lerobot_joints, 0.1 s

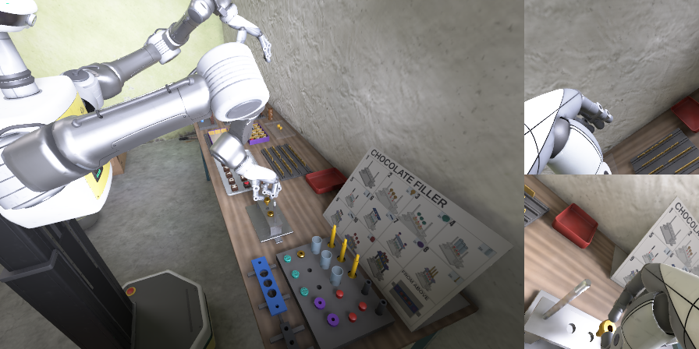R joints 106 30 -117 104 -119 67 -63, 581 -81 103, 0 -16 -99, 98 -21 3, 7, tips 17 34 122, 18 66 125, 7 49 68, -11 46 61. L joints 80 65 -42 113 73 -97 60, 657 251 472, 0 0 -100, -100 0 0, 104, tips 9 10 133, 25 -112 135, 6 -113 135, -11 -113 131. Torso joints 744. Base. Camera 371 -698 697, 24 76 -60, 94 -33 -4
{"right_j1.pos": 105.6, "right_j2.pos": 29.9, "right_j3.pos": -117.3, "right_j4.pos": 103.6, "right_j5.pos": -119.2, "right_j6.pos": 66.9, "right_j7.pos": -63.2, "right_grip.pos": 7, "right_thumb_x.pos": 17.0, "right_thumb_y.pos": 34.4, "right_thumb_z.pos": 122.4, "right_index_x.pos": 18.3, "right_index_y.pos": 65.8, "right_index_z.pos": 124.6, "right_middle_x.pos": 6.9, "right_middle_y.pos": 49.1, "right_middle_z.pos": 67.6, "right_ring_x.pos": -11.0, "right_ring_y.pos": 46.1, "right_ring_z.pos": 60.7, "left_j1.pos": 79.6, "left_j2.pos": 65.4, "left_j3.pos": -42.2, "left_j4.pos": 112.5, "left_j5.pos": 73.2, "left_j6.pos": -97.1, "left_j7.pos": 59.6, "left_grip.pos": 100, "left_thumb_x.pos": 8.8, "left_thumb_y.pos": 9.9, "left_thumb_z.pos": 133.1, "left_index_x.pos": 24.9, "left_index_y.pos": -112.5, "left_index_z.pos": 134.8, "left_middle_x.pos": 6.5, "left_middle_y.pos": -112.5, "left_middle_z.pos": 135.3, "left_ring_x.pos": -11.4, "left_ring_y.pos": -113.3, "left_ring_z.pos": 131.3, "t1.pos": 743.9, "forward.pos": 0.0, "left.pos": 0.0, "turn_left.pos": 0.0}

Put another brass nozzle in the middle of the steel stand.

{"right_j1.pos": 104.5, "right_j2.pos": 29.7, "right_j3.pos": -117.5, "right_j4.pos": 103.5, "right_j5.pos": -120.7, "right_j6.pos": 66.2, "right_j7.pos": -62.4, "right_grip.pos": 0, "right_thumb_x.pos": 18.0, "right_thumb_y.pos": 48.4, "right_thumb_z.pos": 117.4, "right_index_x.pos": 21.3, "right_index_y.pos": 51.8, "right_index_z.pos": 117.6, "right_middle_x.pos": 6.9, "right_middle_y.pos": 49.1, "right_middle_z.pos": 67.5, "right_ring_x.pos": -11.0, "right_ring_y.pos": 47.1, "right_ring_z.pos": 59.7, "left_j1.pos": 79.6, "left_j2.pos": 65.4, "left_j3.pos": -42.2, "left_j4.pos": 112.6, "left_j5.pos": 73.2, "left_j6.pos": -97.1, "left_j7.pos": 59.6, "left_grip.pos": 100, "left_thumb_x.pos": 8.8, "left_thumb_y.pos": 9.9, "left_thumb_z.pos": 133.1, "left_index_x.pos": 24.9, "left_index_y.pos": -112.5, "left_index_z.pos": 134.8, "left_middle_x.pos": 6.5, "left_middle_y.pos": -112.5, "left_middle_z.pos": 135.3, "left_ring_x.pos": -11.4, "left_ring_y.pos": -113.3, "left_ring_z.pos": 131.3, "t1.pos": 743.9, "forward.pos": 0.0, "left.pos": 0.0, "turn_left.pos": 0.0}
